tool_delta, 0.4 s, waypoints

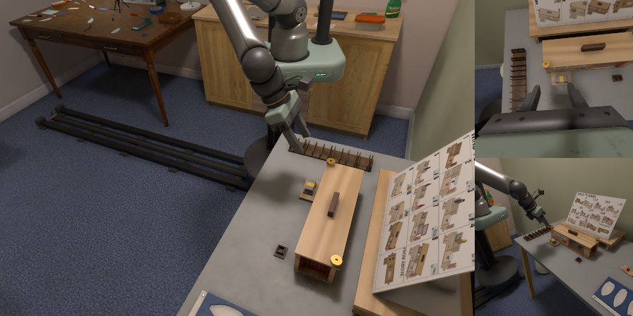R 136 517 613, 48 85 -23, -43 0 -90, 54. Base. Camera 671, -4 68 73, 100 6 0

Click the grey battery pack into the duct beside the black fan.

done
